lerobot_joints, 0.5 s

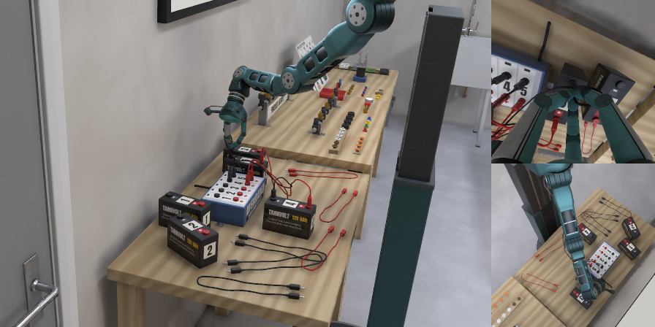R joints 32 39 46 37 -101 69, 513 -194 147, 0 -1 -100, -15 -99 1, 0, tips 0 -6 154, 7 4 154, -8 4 154. Torso joints 843. Base. Camera -56 1632 888, 25 -89 -39, -95 -30 6
{"j1.pos": 31.9, "j2.pos": 39.0, "j3.pos": 46.3, "j4.pos": 36.7, "j5.pos": -100.7, "j6.pos": 68.8, "grip.pos": 0, "thumb_x.pos": 0.0, "thumb_y.pos": -6.2, "thumb_z.pos": 153.9, "index_x.pos": 7.2, "index_y.pos": 4.2, "index_z.pos": 154.3, "middle_x.pos": -7.6, "middle_y.pos": 4.4, "middle_z.pos": 153.6, "t1.pos": 842.7, "forward.pos": 0.0, "left.pos": 0.0, "turn_left.pos": 0.0}

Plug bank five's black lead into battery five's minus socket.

{"j1.pos": 32.1, "j2.pos": 37.2, "j3.pos": 52.0, "j4.pos": 37.3, "j5.pos": -103.5, "j6.pos": 70.7, "grip.pos": 20, "thumb_x.pos": 0.0, "thumb_y.pos": -21.1, "thumb_z.pos": 152.6, "index_x.pos": 21.8, "index_y.pos": 12.5, "index_z.pos": 152.7, "middle_x.pos": -19.8, "middle_y.pos": 11.6, "middle_z.pos": 152.3, "t1.pos": 843.2, "forward.pos": 0.0, "left.pos": 0.0, "turn_left.pos": 0.0}
